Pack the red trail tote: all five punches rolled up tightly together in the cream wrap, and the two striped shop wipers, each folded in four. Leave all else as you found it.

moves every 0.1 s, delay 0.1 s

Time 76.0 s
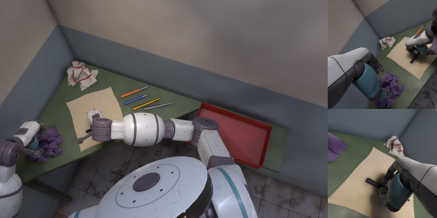C565 R417819374495600498462500592000t525543633i527571635m509556579e543794358 L372775342500600500505500400060t521482653i530402655m506401654e353785225

R500502500
hold
hold
hold
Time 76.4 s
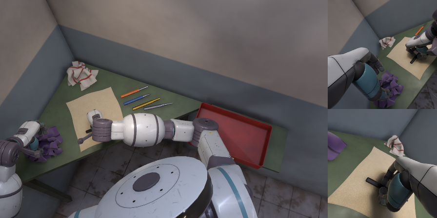C565 R417820374495600498462500592000t525543633i527570635m509556579e544794358 L372775342500600500505500400060t521482653i530402655m506401654e353785225

R500500500
R500502500t500503499
Rt500501500i500499500
Rt500499500i500501500
hold
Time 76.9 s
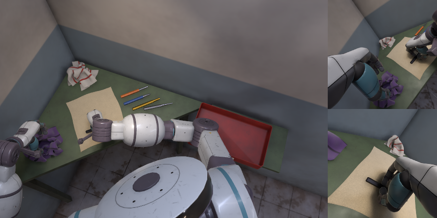C565 R417820374495600498462500592000t524543633i527570635m509556579e544795358 L372775342500600500505500400060t521482653i530402655m506401654e353785225

Rt500498500i500501500
Ri500502500
Rt500497500i499504500
Rt500494500i499508500m500499504
